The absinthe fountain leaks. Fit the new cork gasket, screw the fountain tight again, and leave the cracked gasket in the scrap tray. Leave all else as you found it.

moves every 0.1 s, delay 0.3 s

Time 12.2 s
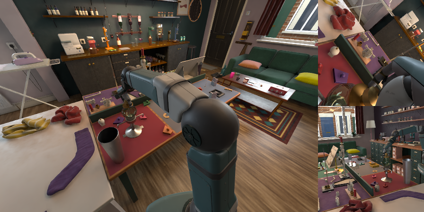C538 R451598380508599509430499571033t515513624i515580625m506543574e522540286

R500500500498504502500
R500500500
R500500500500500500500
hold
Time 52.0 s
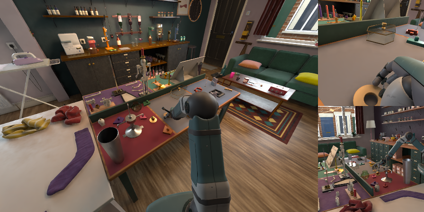C538 R515661422452582531553499585032t515514611i515579611m506544570e532557320

R500498500t500508499m500500499
Ri501492498m500500499
Rt500509498i501491498m500500498
R500495500
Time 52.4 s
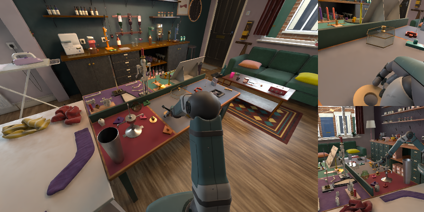C538 R515657422452582531553499585032t516514611i515579611m506544568e532555317

R500486500t501510498i502490498
R496474497500499500500t501511498i502489497m500501499
R491463494500498500500
R484457489500497500500t500512498i501487497m500501498
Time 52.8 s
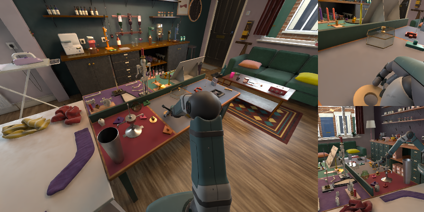C538 R515656422452582531553499585032t516515611i515579612m506544566e532555317

R476457484500495500500t500513497
R468462480500494500500
R464466478500493500500t501515497i502486496m500500499
R462469477500492500500
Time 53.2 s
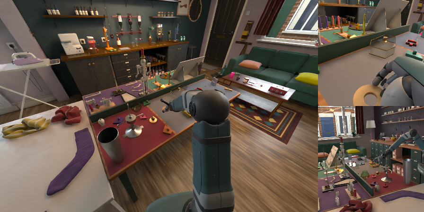C538 R510640419451582530550499586032t516515611i516579612m506545565e532548308

R461470476500492500500
R460470476500492501500
R460469476500492501500
R460469476499492500500
